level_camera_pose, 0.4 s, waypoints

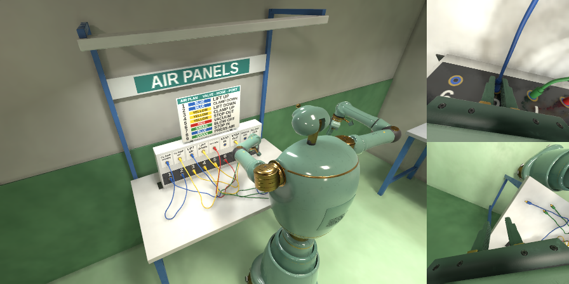R 757 802 1255, -19 98 7, -41 -1 -91, 31. L 209 1001 1320, -20 90 39, -90 0 -44, 14. Base. Camera 1079, -2 55 83, 100 4 0
R689701564481598507459499409031 L552750580480590539410500456014 B500500500

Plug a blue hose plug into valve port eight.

R689700563 L553750580480590540410500456035 B499500500
